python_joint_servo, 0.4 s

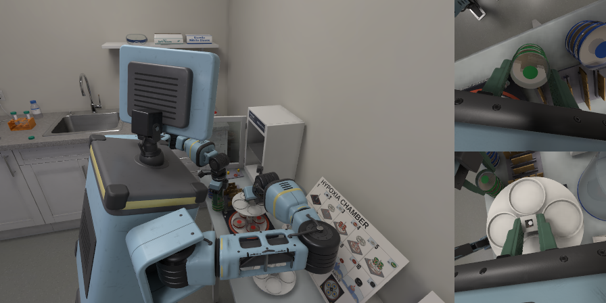R joints 110 31 -96 109 -92 49 5, 466 11 160, 15 56 -82, 96 -28 -2, 22. L joints 96 46 -90 118 79 -87 22, 403 186 63, -2 1 -100, 78 63 -1, 58. Torso joints 466. Base. Camera -72 -628 850, 47 74 -49, 85 -53 2
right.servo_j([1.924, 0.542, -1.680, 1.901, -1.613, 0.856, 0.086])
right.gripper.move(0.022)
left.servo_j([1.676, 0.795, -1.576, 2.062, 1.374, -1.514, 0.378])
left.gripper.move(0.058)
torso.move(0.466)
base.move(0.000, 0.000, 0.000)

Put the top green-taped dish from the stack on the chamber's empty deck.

right.servo_j([1.840, 0.532, -1.720, 1.878, -1.708, 0.797, 0.088])
right.gripper.move(0.013)
left.servo_j([1.674, 0.795, -1.577, 2.061, 1.371, -1.513, 0.378])
left.gripper.move(0.053)
